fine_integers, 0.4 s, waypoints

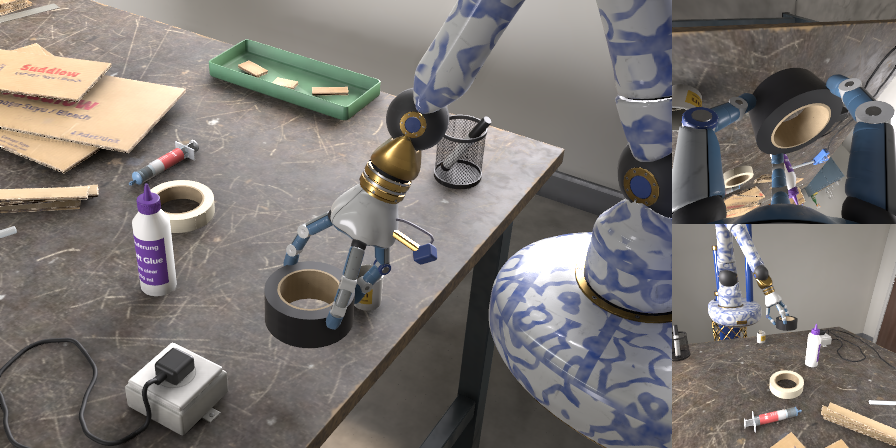R 390 221 109, 24 39 -89, 46 76 45, 102, tips 0 -44 148, 61 23 148, -63 25 148. Camera -119 1014 904, 43 -68 -59, -84 -54 1
38959,22130,10910,7910,28270,6752,10166,0,-4397,14783,6110,2283,14797,-6264,2459,14827

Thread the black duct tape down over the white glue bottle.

45750,22213,18505,10860,26946,6277,8709,0,-4096,14693,2605,1700,14786,-2765,1661,14827
